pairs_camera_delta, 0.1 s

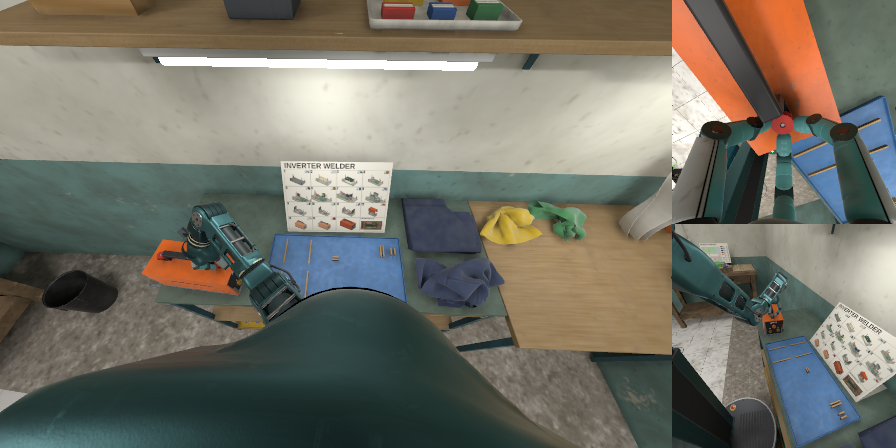R -381 132 743, 0 54 84, 90 -37 24, 20, tips 0 -25 151, 18 10 151, -7 4 149. Base. Camera 844, 0 -54 -84

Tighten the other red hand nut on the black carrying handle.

position x=+1 y=-4 z=+3 rotation rx=+0.0 ry=-13.2 rz=-20.7 grip=+2 thumb thumb_x=+0 thumb_y=-1 thumb_z=+0 index index_x=+1 index_y=+0 index_z=-1 middle middle_x=-1 middle_y=+1 middle_z=-1 | base forward=+0 left=+0 turn_left=+0.0
